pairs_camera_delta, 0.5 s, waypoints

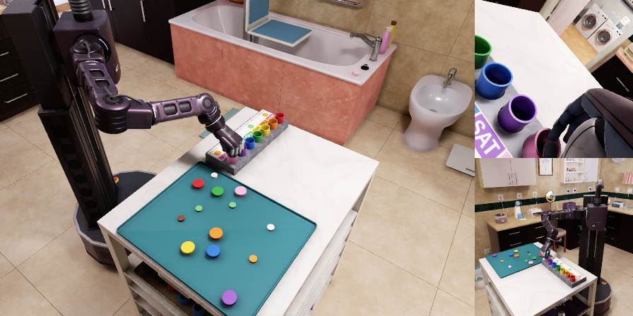R -16 -12 1144, -2 74 67, 92 27 -27, 0, tips 15 30 91, 16 44 92, 5 36 62, -8 34 55, -18 33 50. Base. Camera 823, 1 -74 -67

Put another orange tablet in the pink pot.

position x=+12 y=-19 z=-41 grip=+20 thumb thumb_x=-1 thumb_y=-13 thumb_z=+0 index index_x=-2 index_y=+17 index_z=-1 middle middle_x=+0 middle_y=+0 middle_z=+1 ring ring_x=+0 ring_y=+0 ring_z=+0 little little_x=+0 little_y=+0 little_z=+0
